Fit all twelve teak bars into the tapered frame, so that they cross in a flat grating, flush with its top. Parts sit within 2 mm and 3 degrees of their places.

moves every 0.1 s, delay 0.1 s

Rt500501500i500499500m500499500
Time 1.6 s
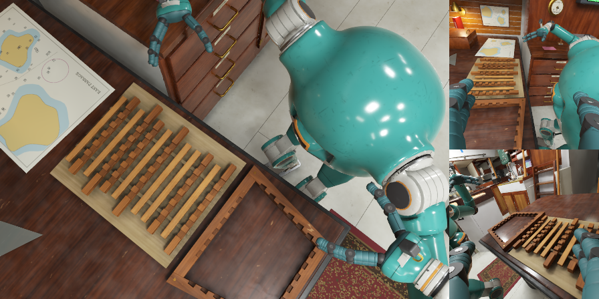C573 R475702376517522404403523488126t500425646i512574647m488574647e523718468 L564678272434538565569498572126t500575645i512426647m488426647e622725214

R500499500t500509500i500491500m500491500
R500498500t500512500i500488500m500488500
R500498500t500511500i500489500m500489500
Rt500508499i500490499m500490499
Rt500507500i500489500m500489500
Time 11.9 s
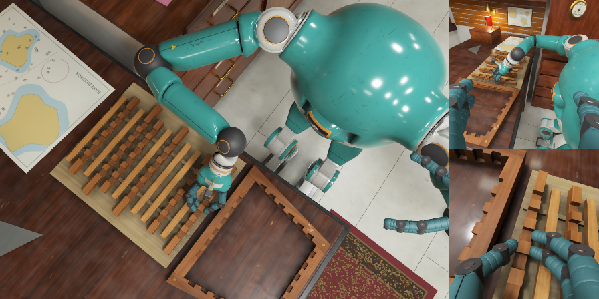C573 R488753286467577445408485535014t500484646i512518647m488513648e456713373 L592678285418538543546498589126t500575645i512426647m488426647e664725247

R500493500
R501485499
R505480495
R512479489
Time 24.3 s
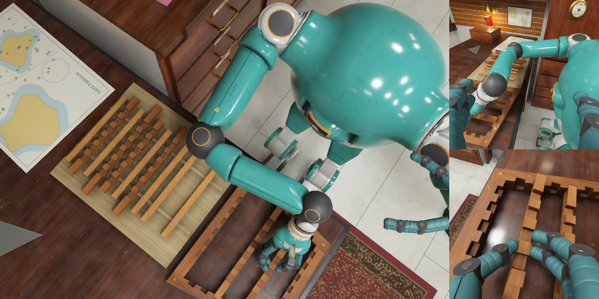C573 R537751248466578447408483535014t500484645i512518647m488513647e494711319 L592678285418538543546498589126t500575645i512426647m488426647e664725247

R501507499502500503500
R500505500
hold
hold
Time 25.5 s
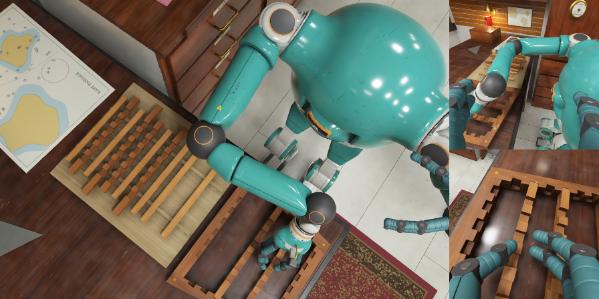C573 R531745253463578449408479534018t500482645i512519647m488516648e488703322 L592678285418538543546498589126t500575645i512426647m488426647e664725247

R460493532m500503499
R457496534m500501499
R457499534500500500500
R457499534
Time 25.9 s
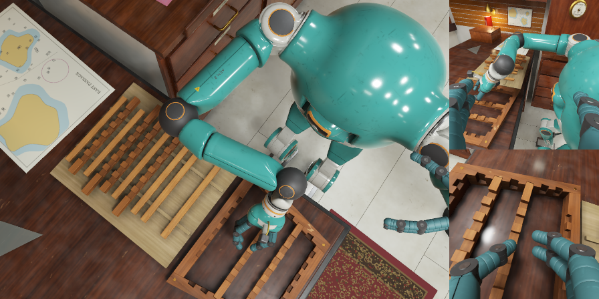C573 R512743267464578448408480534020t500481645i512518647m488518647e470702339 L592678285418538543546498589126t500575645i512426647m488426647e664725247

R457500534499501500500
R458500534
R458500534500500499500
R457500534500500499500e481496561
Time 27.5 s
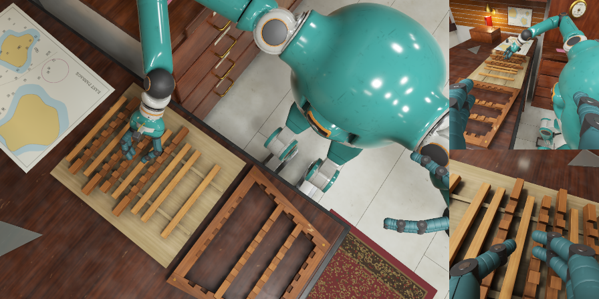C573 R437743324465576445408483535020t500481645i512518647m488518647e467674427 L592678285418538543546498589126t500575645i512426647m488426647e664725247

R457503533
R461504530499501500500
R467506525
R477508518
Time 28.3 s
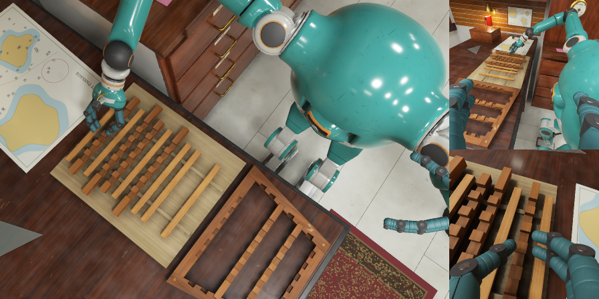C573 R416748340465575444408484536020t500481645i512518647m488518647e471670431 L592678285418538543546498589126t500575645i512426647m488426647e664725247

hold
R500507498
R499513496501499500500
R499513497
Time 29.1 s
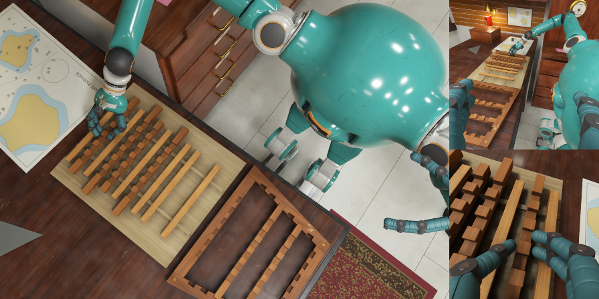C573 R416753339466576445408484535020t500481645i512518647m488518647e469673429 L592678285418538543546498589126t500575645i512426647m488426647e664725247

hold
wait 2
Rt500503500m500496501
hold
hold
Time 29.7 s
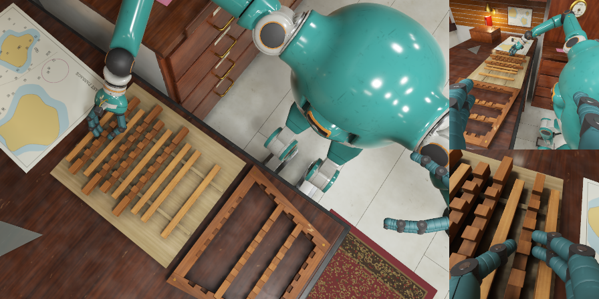C573 R416753339466576445408484535016t500483645i512518647m488516647e469673429 L592678285418538543546498589126t500575645i512426647m488426647e664725247

Rm500495499
Rm500494498
Rt500502500m500493498
Rt500503500m500493498
Rt500505500m500493498
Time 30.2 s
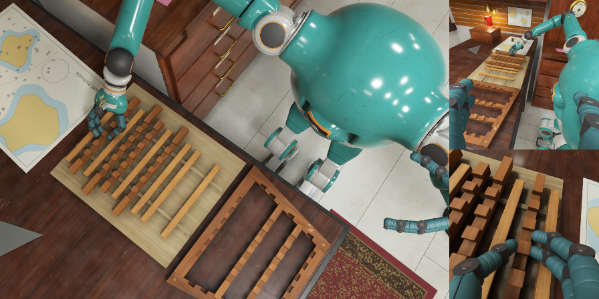C573 R416753339466576445408484535015t500483646i512518647m488513647e469673429 L592678285418538543546498589126t500575645i512426647m488426647e664725247

Rt500506499m500492497
Rt500507498
Rt500507497
hold
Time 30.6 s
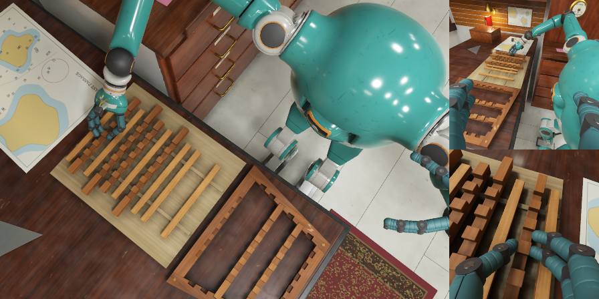C573 R416753339466576445408484535014t500485646i512518647m488513647e469673429 L592678285418538543546498589126t500575645i512426647m488426647e664725247

R500499500
R500492500
R501484499
R509479493
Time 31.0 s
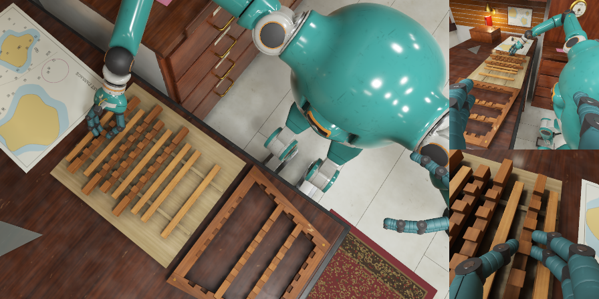C573 R416750339466576445408484535014t500485646i512518647m488513647e470672430 L592678285418538543546498589126t500575645i512426647m488426647e664725247

R518480486
R529485477
R537492471499500499500
R541497468499500498500
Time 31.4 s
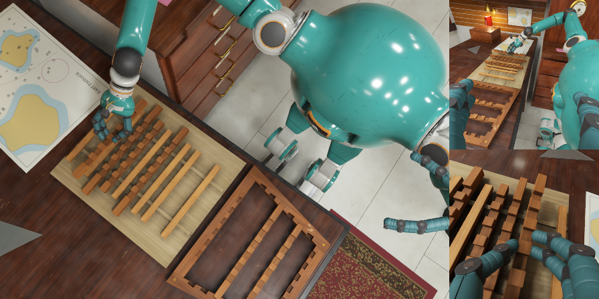C573 R428743330466576445408484536014t500485646i512518647m488513647e469671429 L592678285418538543546498589126t500575645i512426647m488426647e664725247

R542498467
R542499467
R542500468499499499500e483520478
R542501468499500498500e482520474
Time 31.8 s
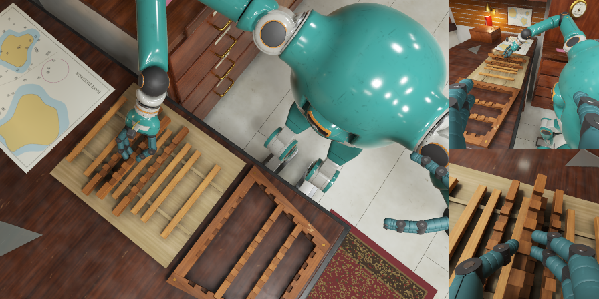C573 R448742315467576444408486536014t500485646i512518647m488513647e463679422 L592678285418538543546498589126t500575645i512426647m488426647e664725247

R542500467500500498500e481521467
R542501468e482524462
R541500468500500499500e485525456
R542501468499500499500e488525450
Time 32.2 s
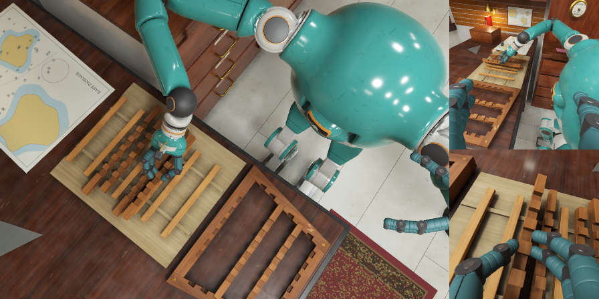C573 R464743303468576444407488536014t500485646i512518647m488513647e456689405 L592678285418538543546498589126t500575645i512426647m488426647e664726247

R541499468499500499500e492523447
R542501468e496522443
R542500467499500499500e501520441
R542501468e505517442
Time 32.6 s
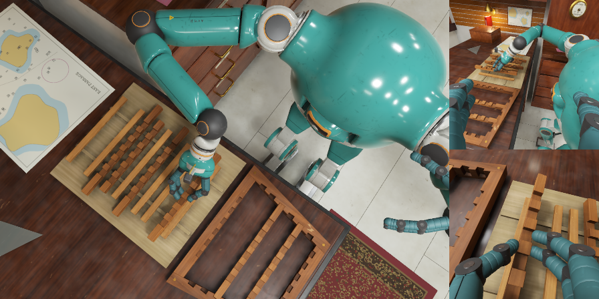C573 R485743287469576443407489536014t500485646i512518647m488513647e454699381 L592678285418538543546498589126t500575645i512426647m488426647e664725247

R541500468499500499500
R541500468
R541500468500500499500
R541501468500500498500
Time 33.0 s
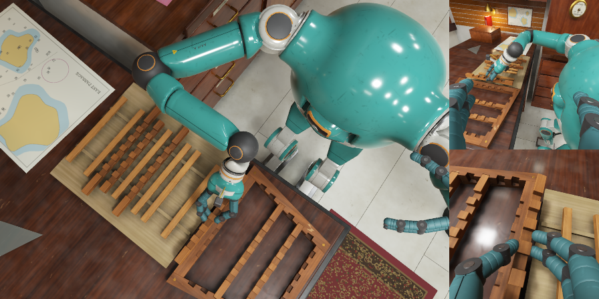C573 R503743274470577443407491536013t500485646i512518647m488513647e460704356 L592678285418538543546498589126t500575645i512426647m488426647e664725247

R542501468
R541501468499500499500
R540502469
R535504473
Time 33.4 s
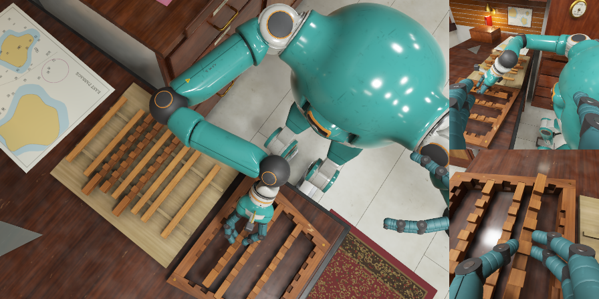C573 R519744262471577443407492537013t500485646i512518647m488513647e473707336 L592678285418538543546498589126t500575645i512426647m488426647e664725247

R530505476
R522507483
R514507490
R507504495
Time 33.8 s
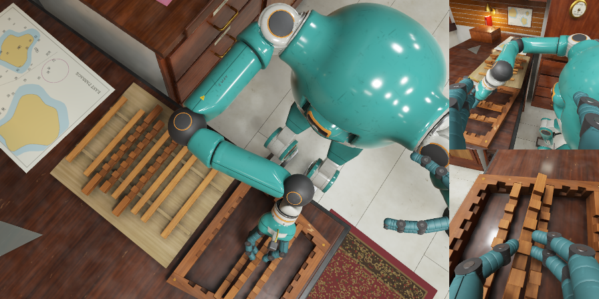C573 R530747254471577443407492537013t500485646i512518647m488513647e482709327 L592678285418538543546498589126t500575645i512426647m488426647e664725247

hold
hold
hold
R500503500500499501500
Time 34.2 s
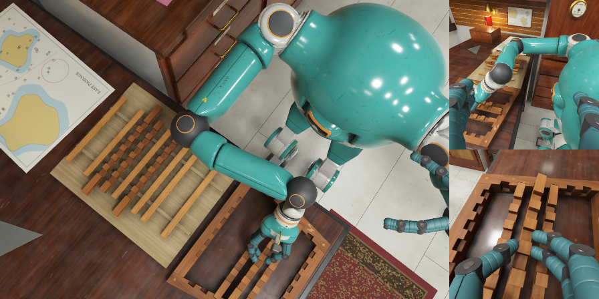C573 R530747254471577443407493537013t500485646i512518647m488513647e483709327 L592678285418538543546498589126t500575645i512426647m488426647e664725247

R501505499500498502500
R501505499
R500503499
R499502499
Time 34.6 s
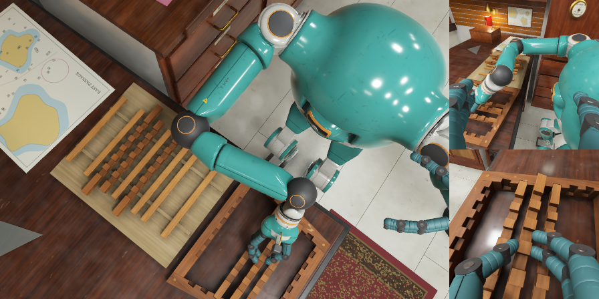C573 R530749253471576442407491535013t500485646i512518647m488513647e483710327 L592678285418538543546498589126t500575645i512426647m488426647e664725247

R499502499
R500502500499500501500
hold
R499501501
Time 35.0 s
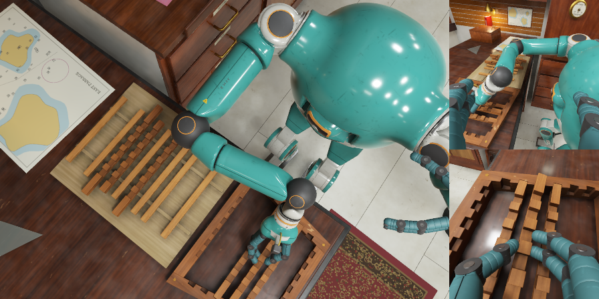C573 R530749253470575441407490535013t500485646i512518647m488513647e483710327 L592678285418538543546498589126t500575645i512426647m488426647e664725247

R498501502
R498501502
R499501501501500501500
R500502500502500504500
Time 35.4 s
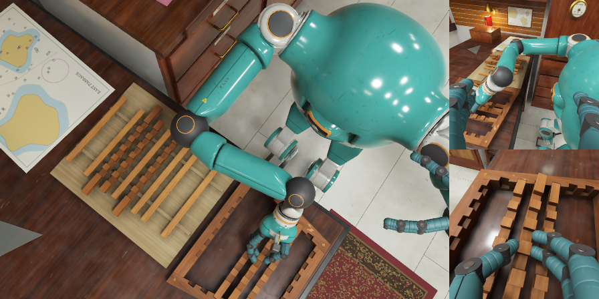C573 R529750254469575442407489535013t500485646i512518647m488513647e483710327 L592678285418538543546498589126t500575645i512426647m488426647e664725247

R502503499504500506500
R502505499504500506500
R501507499503500505500t500499500m500496499
R501505500t500498500m500495498
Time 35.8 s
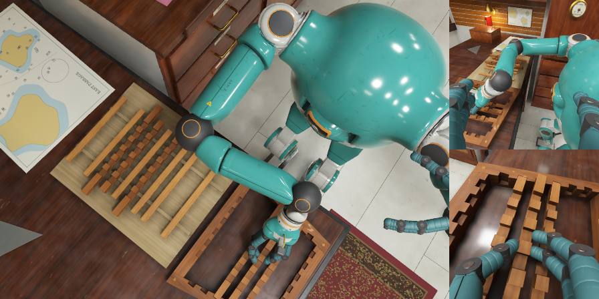C573 R530752253463575446408480534015t500484646i512518647m488513647e486710324 L592678285418538543546498589126t500575645i512426647m488426647e664725247

Rm500493497
R501500500t500500499m500492497
Rt500503498
Rm500495498
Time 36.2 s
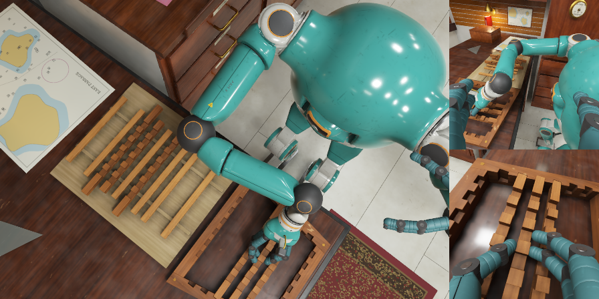C573 R530752253463575446408480534016t500482646i512518647m488512647e487710324 L592678285418538543546498589126t500575645i512426647m488426647e664725247

Rt500501500m500498499
R501498500t500499501i500501500m500501500
R499491501t500497501i500503500m500502500
R496483503i500501500
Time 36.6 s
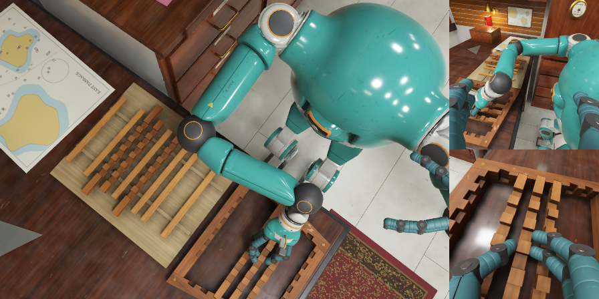C573 R530750254463575445408480534018t500481646i512520647m488514647e486709324 L592678285418538543546498589126t500575645i512426647m488426647e664725247

R485482511i500499500m500503500
R474485520t500500499m500504500
R466490527
R462494530500501499500
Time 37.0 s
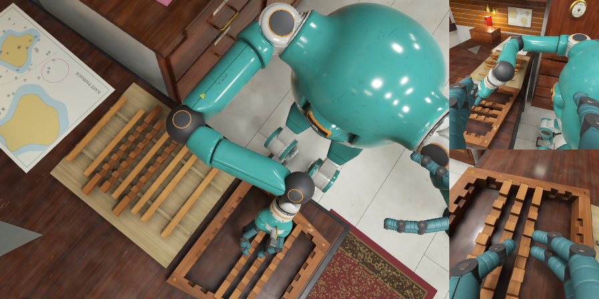C573 R520744261463575445408480534020t500480645i512518647m488517647e477705332 L592678285418538543546498589126t500575645i512426647m488426647e664725247

R460496532
R459498532501500499500
R459499532501500499500
R460500532
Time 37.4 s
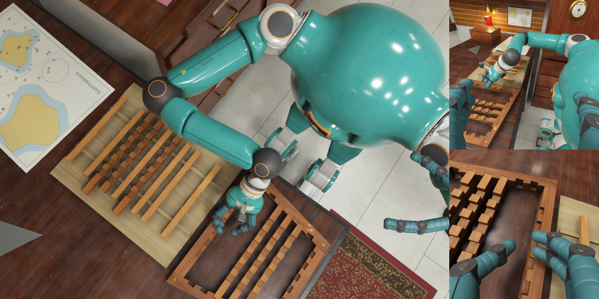C573 R500743276464576446408481534020t500480645i512518647m488518647e462703351 L592678285418538543546498589126t500575645i512426647m488426647e664725247

R460500533500501499500
R460500532e481487559
R459500532500500499500
R459500532
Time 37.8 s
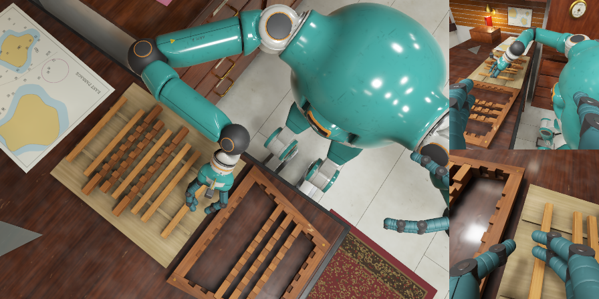C573 R484743288465576445408483535020t500480645i512518647m488518647e454698376 L592678285418538543546498589126t500575645i512426647m488426647e664725247

R460501532500500499500
R460501532
R460501532500501499500
R460502531
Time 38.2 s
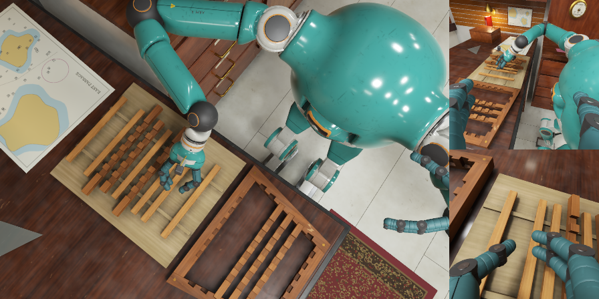C573 R466744302466577446408484535020t500480645i512518647m488518647e455690402 L592678285418538543546498589126t500575645i512426647m488426647e664726247

R465504527
R471506523
R479508517
R487508511
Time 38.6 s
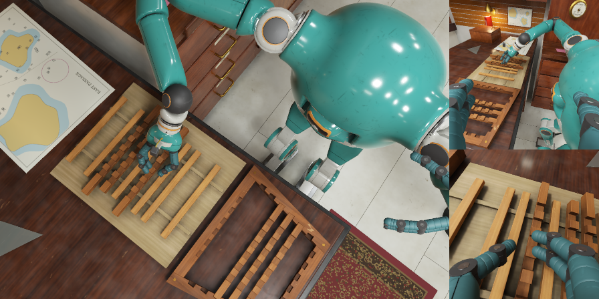C573 R454746312466577446408484535020t500480645i512518647m488518647e459684415 L592678285418538543546498589126t500575645i512426647m488426647e664725247

R494505505
R498502501
hold
hold
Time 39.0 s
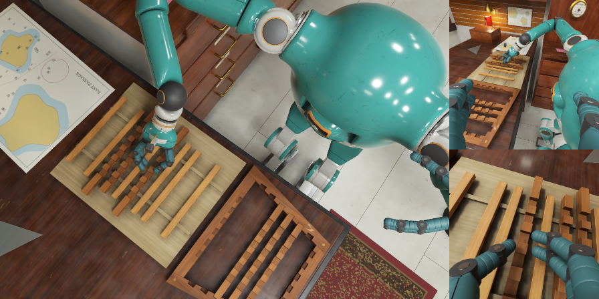C573 R452747313466577446408484535020t500480645i512518647m488518647e460683417 L592678285418538543546498589126t500575645i512426647m488426647e664725247

R500506499
R500512498501500499500
R500513498
R500509499
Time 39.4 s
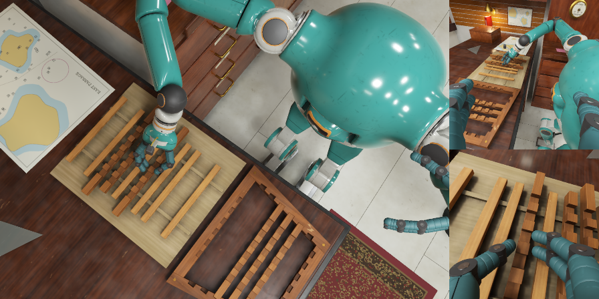C573 R452751312466578446408484535020t500480645i512518647m488518647e459686415 L592678285418538543546498589126t500575645i512426647m488426647e664725247

R500505500
R500503500
hold
hold
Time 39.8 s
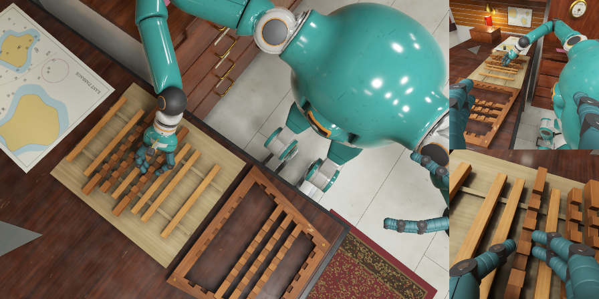C573 R452753312466577446408484535020t500480645i512518647m488518647e459686415 L592678285418538543546498589126t500575645i512426647m488426647e664725247

hold
Rt500504500m500496500
hold
Rm500496500
Rm500496500
Rm500495500
Rt500502501
Rt500503501m500494499
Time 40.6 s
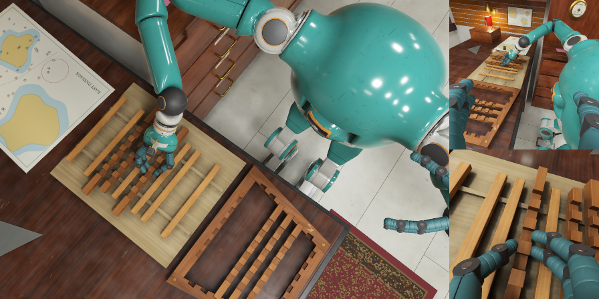C573 R452753312466577446408484535015t500483647i512518647m488513648e459686415 L592678285418538543546498589126t500575645i512426647m488426647e664725247

Rt500505500m500492497
Rt500505499
Rt500506497
hold
hold
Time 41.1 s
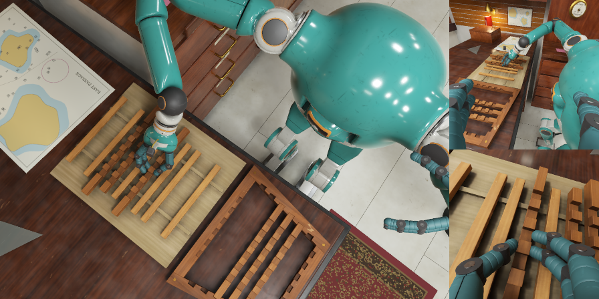C573 R452753312466577446408484535014t500484646i512518647m488513648e459686415 L592678285418538543546498589126t500575645i512426647m488426647e664725247

R500493500
R501485499
R507479494
R515480487e496497490
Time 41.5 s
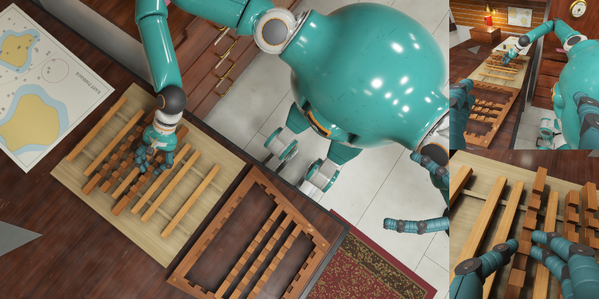C573 R453748312466577446408484535014t500485646i512518647m488513648e459685415 L592678285418538543546498589126t500575645i512426647m488426647e664725247

R526485479
R534491472499500499500
R538496469499500498500
R539498469499500498500
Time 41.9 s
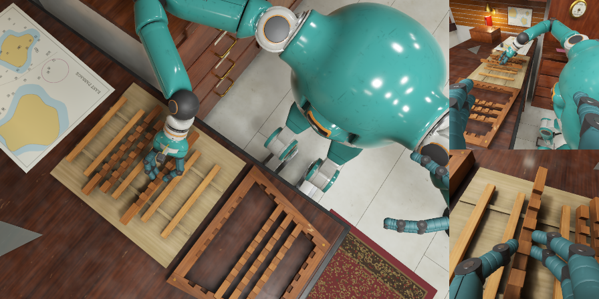C573 R465743303467577446408486535014t500485646i512518647m488513648e455690401 L592678285418538543546498589126t500575645i512426647m488426647e664725247

R539499469499500498500e495517449
R539499469
R539499469499500498500
R539501469
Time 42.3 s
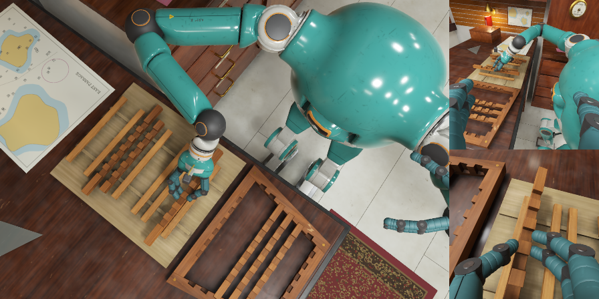C573 R482743289469578445407488536014t500485646i512518647m488513648e454698379 L592678285418538543546498589126t500575645i512426647m488426647e664725247

R539501469499500498500
R539501469499500498500e514510449
R539502469499500498500e517508451
R538503470e519507454
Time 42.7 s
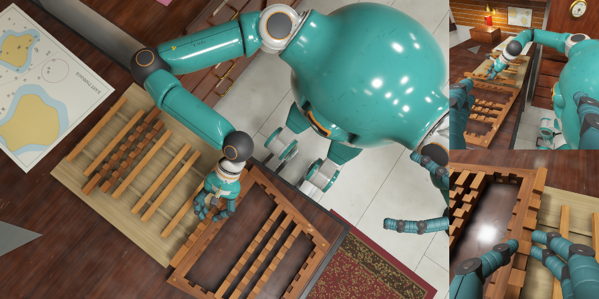C573 R501743275472578444407492536014t500485646i512518647m488513648e460703356 L592678285418538543546498589126t500575645i512426647m488426647e664725247

R533504474499500499500
R528505479
R520506485
R513507491
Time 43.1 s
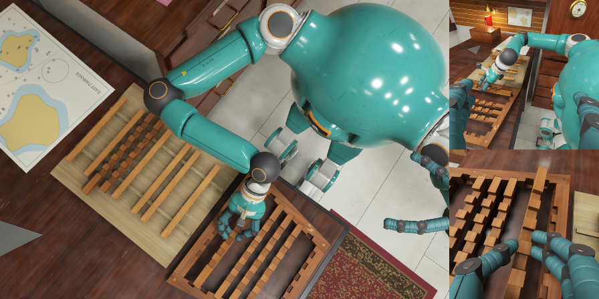C573 R513745266473578444407493536014t500485646i512518647m488513648e468706342 L592678285418538543546498589126t500575645i512426647m488426647e664725247

R506505495
hold
hold
hold
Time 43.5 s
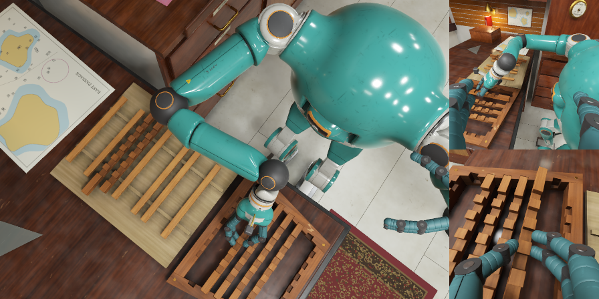C573 R515747264472578444407493536014t500485646i512518647m488513648e470707340 L592678285418538543546498589126t500575645i512426647m488426647e664725247

R500502500500500501500
R500504500501500502500
R500505500
R500504500
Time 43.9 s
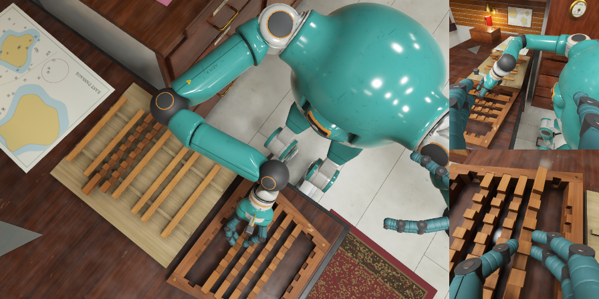C573 R515748264471578444407491536014t500485646i512518647m488513648e470707340 L592678285418538543546498589126t500575645i512426647m488426647e664725247

R500503500
R500502499499500501500
hold
R500501501
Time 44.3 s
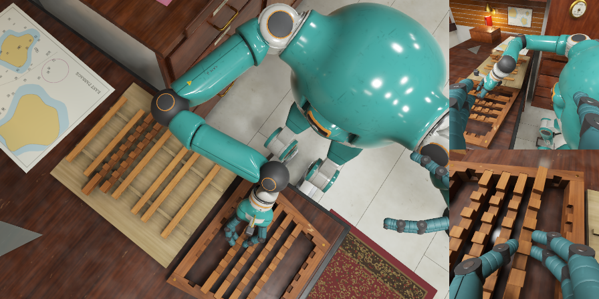C573 R515749264470577444407491536014t500485646i512518647m488513648e470708340 L592678285418538543546498589126t500575645i512426647m488426647e664725247

R499501502
R498501502
R498501501500500501500
R499501501501500502500
